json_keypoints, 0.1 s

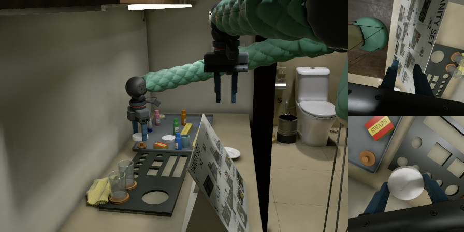R 841 -404 111, 0 0 -100, -52 86 0, 66. L 568 54 382, 0 0 -100, 97 -24 -1, 30. Base. Camera 740 921 620, -3 -95 -31, -100 5 -4
{"right": {"points": [840.9, -403.7, 231.4, 862.9, -441.1, 111.5, 818.3, -367.2, 111.3]}, "left": {"points": [568.6, 53.3, 502.1, 592.2, 47.9, 382.0, 543.8, 60.0, 382.3]}, "base": [0.0, 0.0, 0.000]}

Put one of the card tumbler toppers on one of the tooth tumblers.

{"right": {"points": [851.0, -352.5, 242.5, 871.8, -387.5, 122.5, 829.1, -318.1, 122.5]}, "left": {"points": [568.9, 53.5, 501.9, 592.5, 48.0, 381.8, 544.1, 60.1, 382.0]}, "base": [0.0, 0.1, 0.001]}
